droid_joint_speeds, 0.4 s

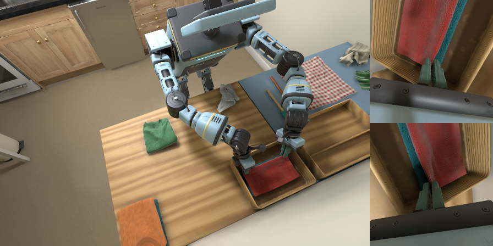R joints 121 9 -90 49 75 -65 -45, 760 -81 860, 45 10 -88, 89 -6 45, 5. L joints 122 17 -91 54 80 -62 -47, 761 133 858, 45 -14 -88, -89 -8 -44, 5. Torso joints 325. Base. Camera 847 -376 1704, -45 13 -88, 36 93 -5

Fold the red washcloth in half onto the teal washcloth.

[0.02, 0.05, -0.09, 0.10, 0.07, 0.02, 0.05, 0.74, -0.01, 0.03, 0.00, 0.06, 0.01, -0.04, 0.03, 0.75, 0.001, 0.000, 0.000, 0.000]
